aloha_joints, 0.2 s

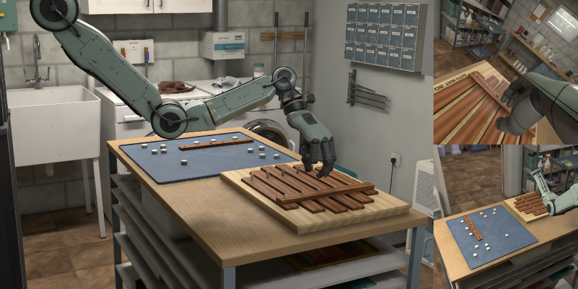R joints 7 37 75 -34 -95 60, 736 -189 96, 1 0 -100, 26 -96 0, 37, tips 19 28 149, 30 84 150, 8 84 150, -13 49 79. Torso joints 695. Base. Camera 27 -1492 568, 30 92 -27, 95 -31 0
[0.125, 0.654, 1.306, -0.592, -1.652, 1.039, 0.32, 0.019, 0.028, 0.149, 0.030, 0.084, 0.150, 0.008, 0.084, 0.150, -0.013, 0.049, 0.079, 0.695, 0.000, 0.000, 0.000]

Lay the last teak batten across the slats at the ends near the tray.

[0.094, 0.590, 1.427, -0.546, -1.642, 0.909, 0.32, 0.019, 0.028, 0.149, 0.030, 0.084, 0.150, 0.008, 0.085, 0.150, -0.013, 0.049, 0.079, 0.695, 0.000, 0.000, 0.000]
